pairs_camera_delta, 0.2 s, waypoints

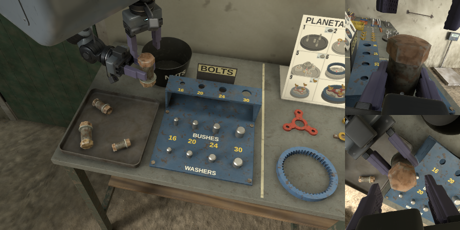R -79 -195 828, -1 62 78, 84 -42 34, 64. L -80 -140 895, 89 37 -27, -46 69 -56, 43. Base. Camera 804, 1 -62 -78

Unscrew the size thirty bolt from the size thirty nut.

R: position x=+0 y=+1 z=+2 rotation rx=+0.0 ry=-0.1 rz=+0.1 | L: position x=+0 y=-1 z=-1 rotation rx=+0.4 ry=+0.4 rz=-0.3 grip=-10 | base forward=+0 left=+0 turn_left=+0.0
